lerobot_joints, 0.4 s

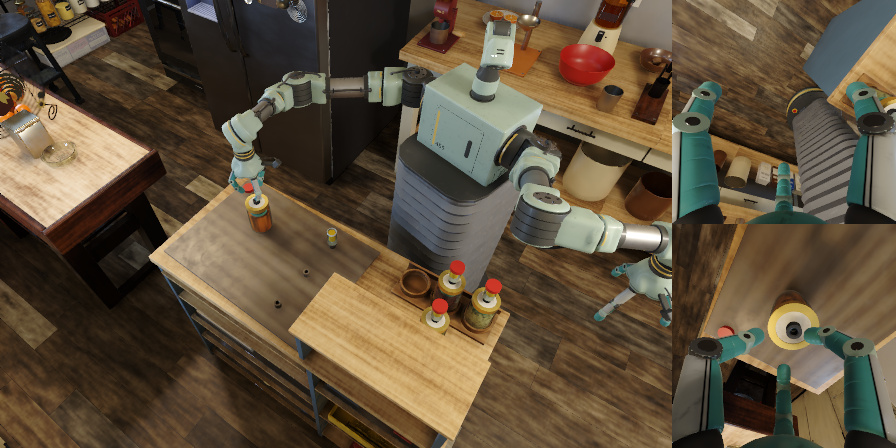R joints 87 46 -79 71 126 -120 47, 583 -372 175, 0 0 -100, 95 32 0, 52, tips 0 -34 146, 30 17 146, -30 17 146. L joints 115 20 77 114 -82 -101 60, 163 586 281, 0 0 -100, 96 -27 0, 142, tips 0 82 147, 71 -41 147, -71 -41 147. Torso joints 383. Base. Camera 990 540 1221, -39 -48 -79, -76 64 -1
{"right_j1.pos": 87.1, "right_j2.pos": 46.2, "right_j3.pos": -79.1, "right_j4.pos": 71.3, "right_j5.pos": 126.1, "right_j6.pos": -120.3, "right_j7.pos": 47.0, "right_grip.pos": 37, "right_thumb_x.pos": 0.0, "right_thumb_y.pos": -33.8, "right_thumb_z.pos": 145.8, "right_index_x.pos": 29.7, "right_index_y.pos": 17.0, "right_index_z.pos": 145.7, "right_middle_x.pos": -29.7, "right_middle_y.pos": 16.9, "right_middle_z.pos": 145.8, "left_j1.pos": 115.5, "left_j2.pos": 20.4, "left_j3.pos": 76.8, "left_j4.pos": 113.7, "left_j5.pos": -81.7, "left_j6.pos": -101.3, "left_j7.pos": 60.2, "left_grip.pos": 100, "left_thumb_x.pos": 0.0, "left_thumb_y.pos": 82.0, "left_thumb_z.pos": 146.6, "left_index_x.pos": 71.1, "left_index_y.pos": -41.0, "left_index_z.pos": 146.5, "left_middle_x.pos": -71.1, "left_middle_y.pos": -41.0, "left_middle_z.pos": 146.5, "t1.pos": 383.4, "forward.pos": 0.0, "left.pos": 0.0, "turn_left.pos": 0.0}

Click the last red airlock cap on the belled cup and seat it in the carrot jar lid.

{"right_j1.pos": 84.5, "right_j2.pos": 51.3, "right_j3.pos": -74.7, "right_j4.pos": 71.4, "right_j5.pos": 125.7, "right_j6.pos": -123.0, "right_j7.pos": 26.5, "right_grip.pos": 34, "right_thumb_x.pos": 0.0, "right_thumb_y.pos": -34.0, "right_thumb_z.pos": 147.0, "right_index_x.pos": 29.1, "right_index_y.pos": 16.6, "right_index_z.pos": 146.9, "right_middle_x.pos": -29.0, "right_middle_y.pos": 17.1, "right_middle_z.pos": 147.0, "left_j1.pos": 115.5, "left_j2.pos": 20.5, "left_j3.pos": 76.8, "left_j4.pos": 113.6, "left_j5.pos": -81.7, "left_j6.pos": -101.3, "left_j7.pos": 60.2, "left_grip.pos": 100, "left_thumb_x.pos": 0.0, "left_thumb_y.pos": 82.0, "left_thumb_z.pos": 146.6, "left_index_x.pos": 71.1, "left_index_y.pos": -41.1, "left_index_z.pos": 146.5, "left_middle_x.pos": -71.1, "left_middle_y.pos": -41.0, "left_middle_z.pos": 146.5, "t1.pos": 383.4, "forward.pos": -0.1, "left.pos": 0.1, "turn_left.pos": 0.0}
